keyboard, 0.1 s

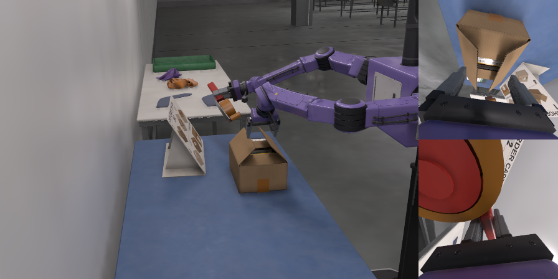R 14 550 2087, -97 24 5, -23 -82 -52, 26. L 182 584 1619, -4 87 50, -100 0 -9, 94. Base. Camera 822, -1 35 94, 100 4 0

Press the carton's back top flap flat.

R> d9 r1 s7 i2 j3 x10
